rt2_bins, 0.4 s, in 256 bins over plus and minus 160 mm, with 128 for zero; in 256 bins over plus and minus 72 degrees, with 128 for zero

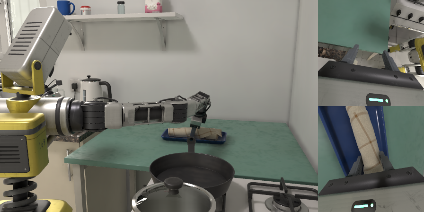R 533 -605 44, 51 12 -85, 85 -22 48, 48. L 420 -12 150, -20 -68 -70, -96 28 0, 70. Base. Camera -898 -419 484, 98 -1 -21, -1 -100 -1

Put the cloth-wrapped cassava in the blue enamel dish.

0 122 127 140 128 128 128 98 128 128 128 128 128 128 93 128 128 128
